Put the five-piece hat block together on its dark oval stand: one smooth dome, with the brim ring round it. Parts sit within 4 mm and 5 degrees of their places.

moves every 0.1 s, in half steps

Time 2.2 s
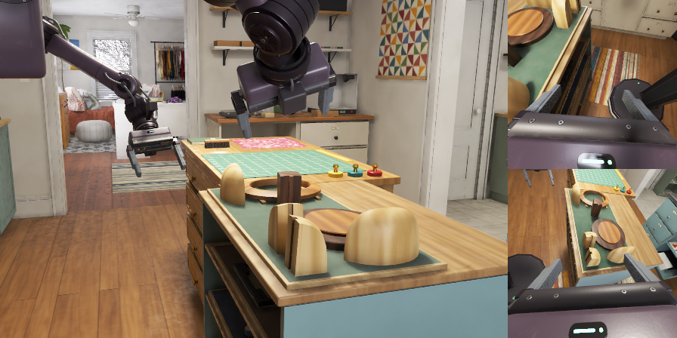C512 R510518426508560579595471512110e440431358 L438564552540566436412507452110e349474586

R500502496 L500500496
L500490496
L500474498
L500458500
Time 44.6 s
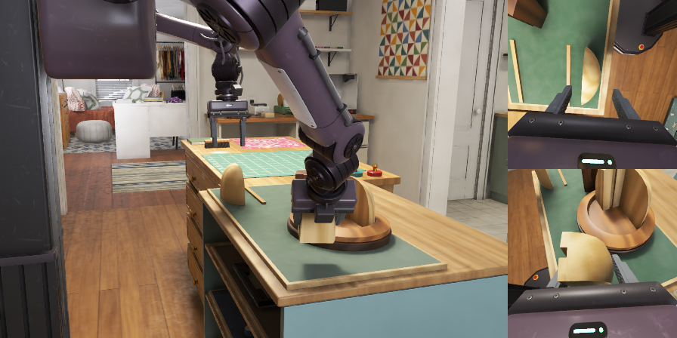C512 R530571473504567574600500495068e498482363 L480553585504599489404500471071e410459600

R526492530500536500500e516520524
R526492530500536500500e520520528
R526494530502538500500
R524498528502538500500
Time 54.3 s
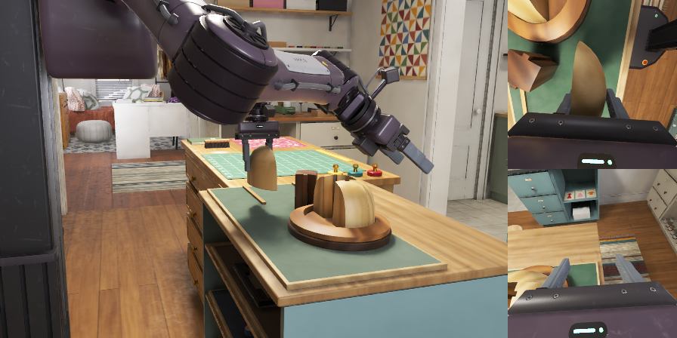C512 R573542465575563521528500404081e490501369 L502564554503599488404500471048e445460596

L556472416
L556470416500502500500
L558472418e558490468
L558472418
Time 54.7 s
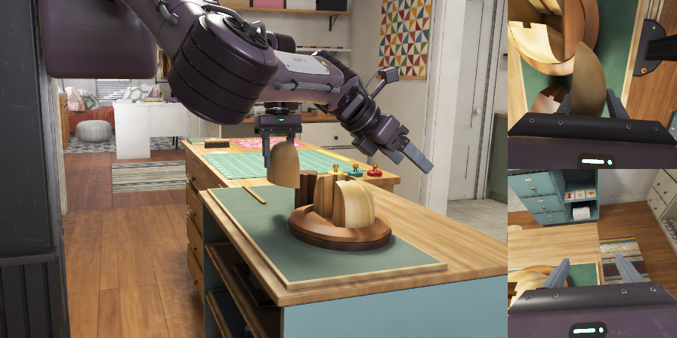C512 R573542464575563521528500404081e490501369 L515558536503599488404499472048e462459587

L556472418
L556472416500500498500
L558476418
L556486418
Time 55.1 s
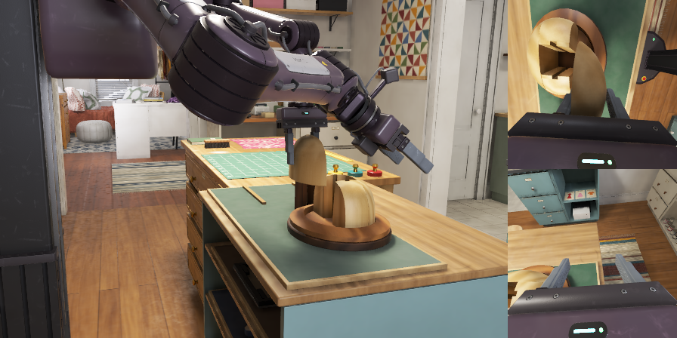C512 R573542465575563521528500404081e490501369 L527553521503599488404500472048e477458573

L546522432
L534556450
L516574474
L504572492
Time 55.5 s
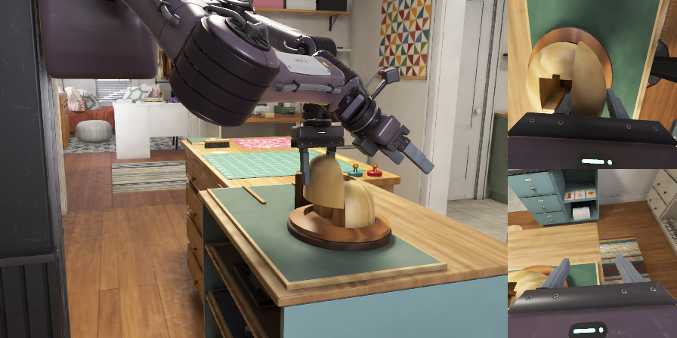C512 R573542464575563521528500404081e490501369 L535564510503599488404500472048e485464561

L498554500
L498534500
L498516498
hold
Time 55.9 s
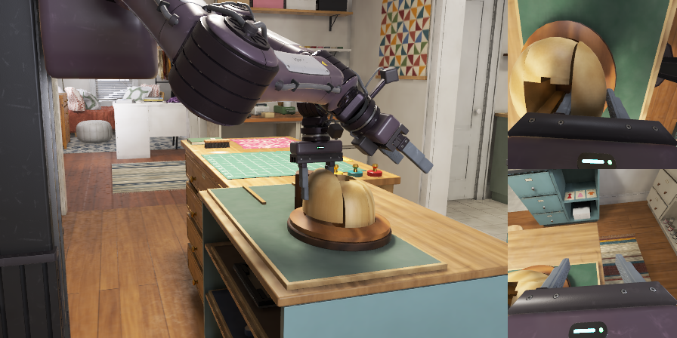C512 R573542465575563522528500404081e490501369 L535571510504599488404500472048e485469560

L500500496
hold
hold
hold
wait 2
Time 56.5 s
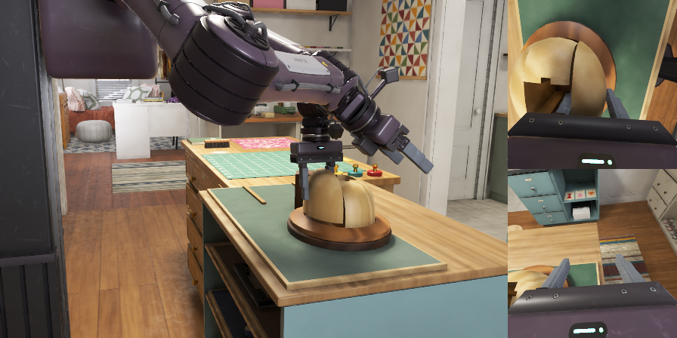C512 R573542465575563522528500404081e490501369 L535571510504599488404500472048e485469560

L498500498
hold
hold
L500500498
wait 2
L504502498
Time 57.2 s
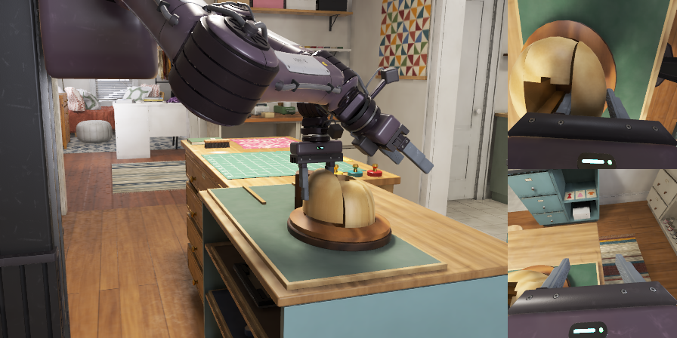C512 R573542465575563522528500404081e490501369 L535571510504599488404500472048e485469560

L508504500500500502500
L506510500
L502512498
L498514496
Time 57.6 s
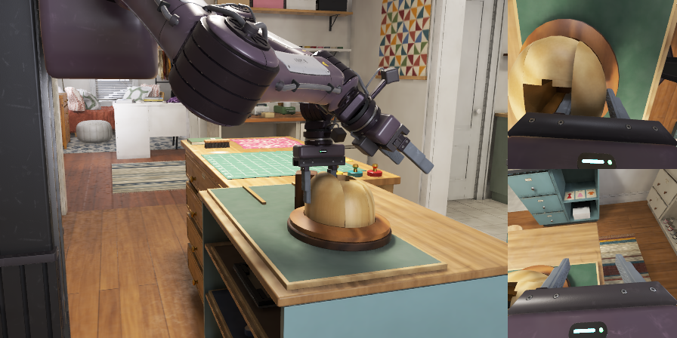C512 R573542464575563521528500404081e490501369 L536573511502599488404499472048e485470558

L498516498
L498516498
L500514498500500500513
hold
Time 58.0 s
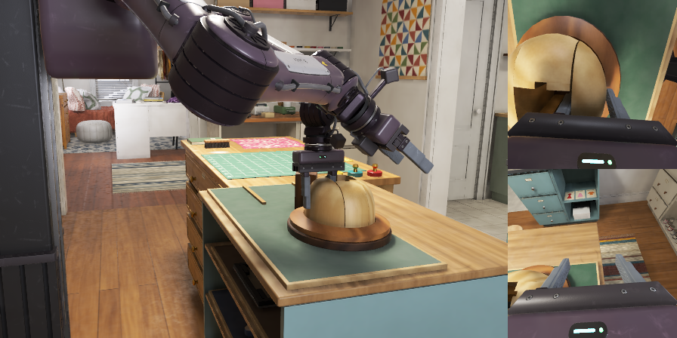C512 R573542465575563522528500404081e490501369 L536576511503599488404499472048e485472558

hold
hold
hold
hold
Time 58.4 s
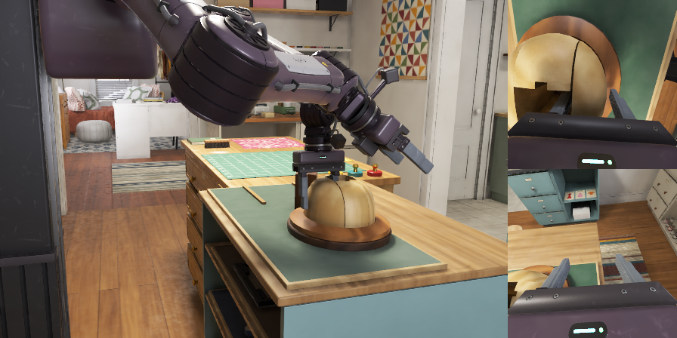C512 R573542465575563521528500404081e490501369 L536576511503599488404499472061e485472557

L498502496
hold
hold
hold
L500482498
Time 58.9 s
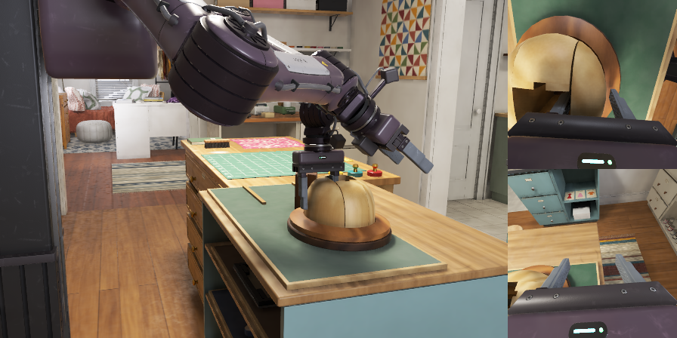C512 R573542465575563522528500404081e490501369 L536576511503599488404499472061e485472557

L500458498
L500430498
R498502498502498500500 L498410496
R490504514500492500500 L498400496
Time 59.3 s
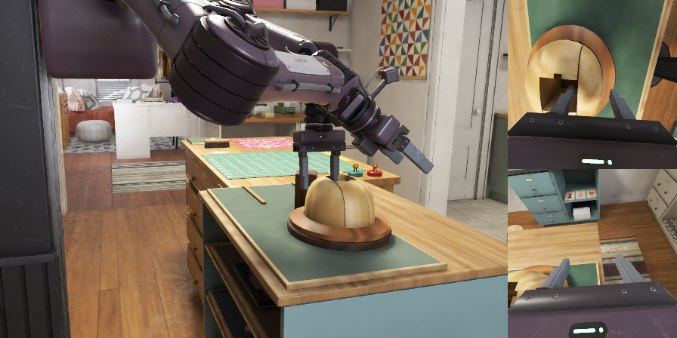C512 R573542465575563522529500404081e490501369 L536562511503599488404499472061e485464561

R482508536500486500500 L498400498500500500500
R474512564500478500500 L490408514496494500500
R466516584500472500500 L478422534492486498500e444458578
R460518596500468500500 L466452556488478496500e420480600
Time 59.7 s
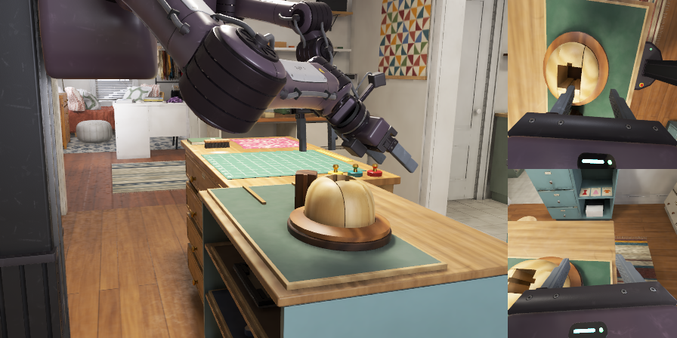C512 R569544475571563531541500409081e493504374 L534543513504599486405499469061e479454570

R458518598502466500500 L458480570484472494500
R456518598502466500500 L454498576482468492500
R456518596500466500503 L454504574484468492500
R458518594500466500500e522528580 L456506572486468492500
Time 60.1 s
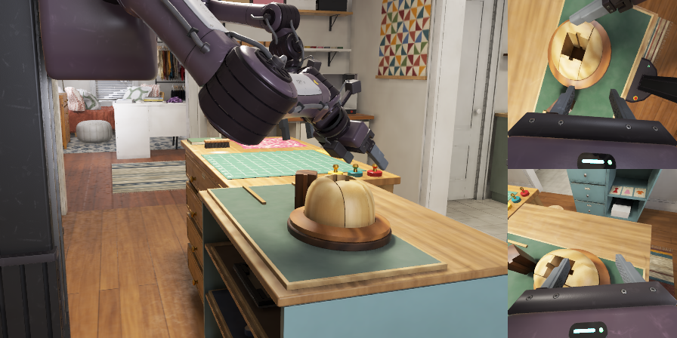C512 R558548501559563550565500424081e497509384 L524539531515596475416500446061e458456589

R458520592502466500500 L458506574486468490500
R456520594502466500500 L456506576486470488500
R456518594500466500500 L456506576486470488500
R456518596500466500500 L458506578488468486500
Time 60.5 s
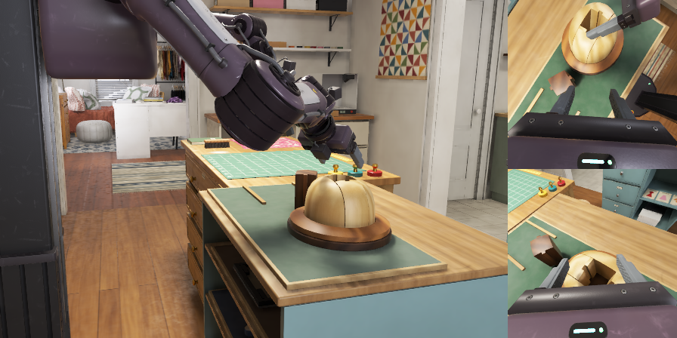C512 R549552523544563564582500443084e501512397 L514540549530591470431500428061e431460599

R456518594500466500500 L458506578488468486500
R456518592500466500500 L458506580490468486500
R456518588500468500500e511502608 L458504580490470486500
R460516578500470500500 L456504578492470484500
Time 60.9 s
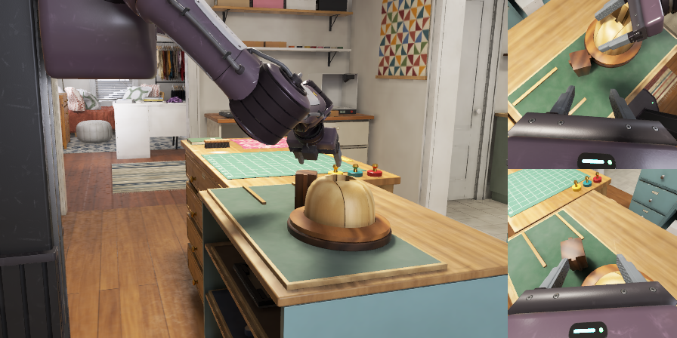C512 R539556544527563573594499466084e504513414 L505541567547584472450499413061e404460599

R466512566502474502500 L456504580492468482500
R476508546502482502500 L456506580494468482500e408494464
R484506528500488500500 L458506580494470484500e422496466
R492504510 L464502570496472484500e440496468
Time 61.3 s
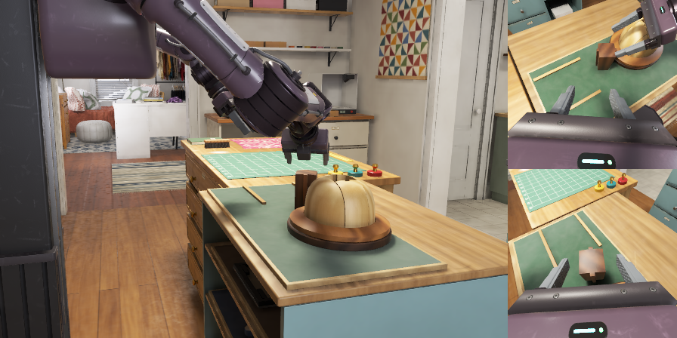C512 R534558556516563576598500480084e505511424 L497542583562576480469500405061e383459591

R498502500 L468502558498476486500e456496472
L476502542498482490500e474498482
L484504526498490494500
L494502512
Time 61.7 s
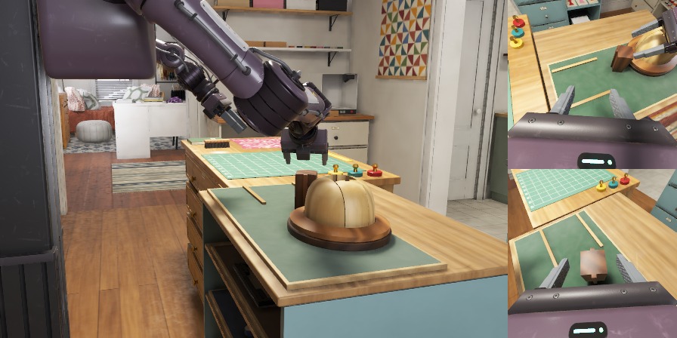C512 R533558557515563576598500481084e505511425 L490542596571570489485500401061e375458586

L498502502500498500500
L500500496
hold
hold
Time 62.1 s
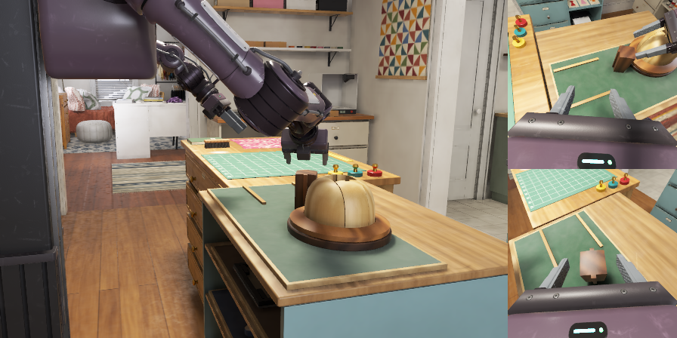C512 R533558557515563576598500481084e505511425 L490542597571569490486500401061e375458586

hold
hold
L500500494
hold
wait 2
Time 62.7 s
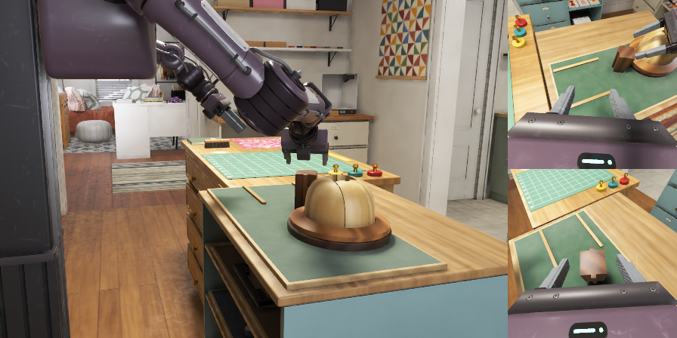C512 R533558557515563576598500481084e505511425 L490542597571570490486500401061e375458586

R500518506
R502532518500500500483
R504534520
R502526514
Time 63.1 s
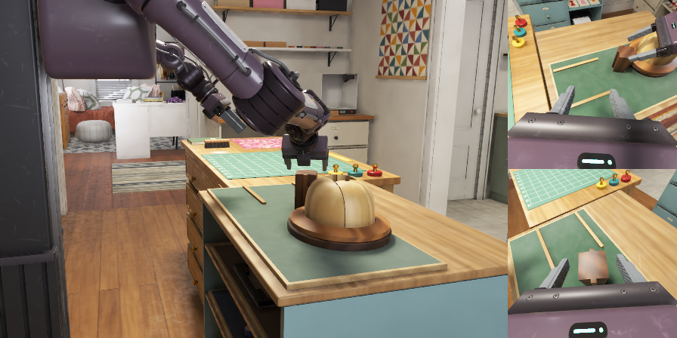C512 R534563560515563576598500481084e504511430 L490542596571570490486500401061e375458586

R500516506
hold
hold
R498500494502500500460
